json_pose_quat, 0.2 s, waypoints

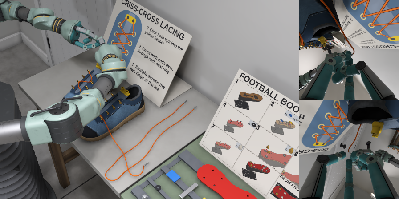R 585 178 189, 1 97 -24, -98 6 20, 13, tips 0 -18 146, 12 7 147, -11 6 146. L 567 214 186, 79 -57 -21, 57 82 -9, 9, tips 0 -28 100, 4 -1 145, -4 -1 145. Base. Camera 460 -954 1000, 18 69 -70, 97 -26 0
{"right": {"position": [0.585, 0.178, 0.189], "rotation": [0.389, -0.493, 0.615, 0.477], "gripper": 0.013, "thumb": [0.000, -0.018, 0.146], "index": [0.012, 0.007, 0.147], "middle": [-0.011, 0.006, 0.146]}, "left": {"position": [0.567, 0.214, 0.186], "rotation": [0.591, 0.205, 0.749, -0.219], "gripper": 0.009, "thumb": [0.000, -0.028, 0.100], "index": [0.004, -0.001, 0.145], "middle": [-0.004, -0.001, 0.145]}, "base": [0.000, 0.000, 0.000]}

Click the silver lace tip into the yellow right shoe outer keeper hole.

{"right": {"position": [0.572, 0.176, 0.200], "rotation": [0.363, -0.556, 0.615, 0.424], "gripper": 0.014, "index": [0.012, 0.007, 0.146], "middle": [-0.011, 0.006, 0.147]}, "left": {"position": [0.564, 0.217, 0.188], "rotation": [0.572, 0.284, 0.741, -0.205], "gripper": 0.014, "index": [-0.009, -0.001, 0.138], "middle": [0.009, 0.001, 0.137]}}
